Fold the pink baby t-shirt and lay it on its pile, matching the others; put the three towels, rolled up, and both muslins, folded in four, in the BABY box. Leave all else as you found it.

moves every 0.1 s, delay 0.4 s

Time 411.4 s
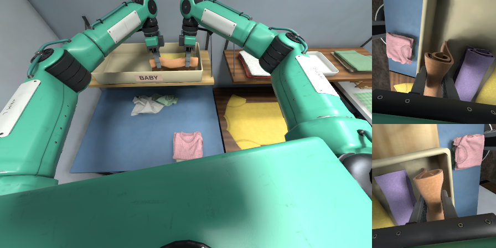C560 R501600396492597478504478402027e577558347 L467602393509597478498522598027e415556323

R499507506505500501500 L499507506505500500500
R500507505506500500500 L500508505506500500500
R500508503508501500500 L499508503508499500500
R499509502509501500500 L499508502509499501500
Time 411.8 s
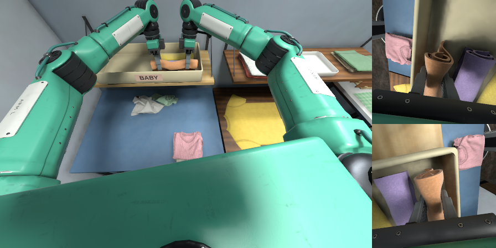C560 R502604399492597478504478403027e574560348 L467605395509597479498522598027e418558324

R499509501509500500500 L499508501509500501500e489504496
R500507500509500500500 L500507500509500500500e489504497
R500506500508500501500 L499506500508499500500e489505496
R500505499507500501500 L499506499507500500500e491504497
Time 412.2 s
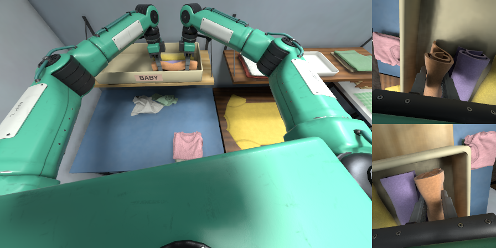C560 R501608401492599488503488401027e576561347 L467609398509599488497512599027e415560323

R500503499505501500500 L500502499505500500500
L500500499
R500499499500500500500
hold
